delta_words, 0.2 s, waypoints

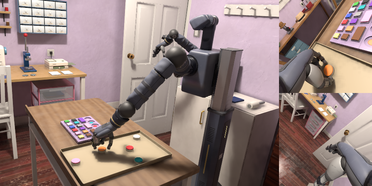R 186 303 1963, 0 100 0, -74 0 68, 96, tips 15 -12 123, 21 106 124, 4 106 125, -13 107 122, -28 104 102. L -127 589 989, 0 100 0, 99 0 10, 30, tips 15 -16 124, 15 -78 125, 6 -44 74, -10 -40 66, -22 -39 59. Camera 616, 2 30 95, 100 -8 0

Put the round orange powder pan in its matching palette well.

R right 0 tipaway 0 L down 4 near 1 tipaway 0 close 1t500500500i500500500r500500500l500500500
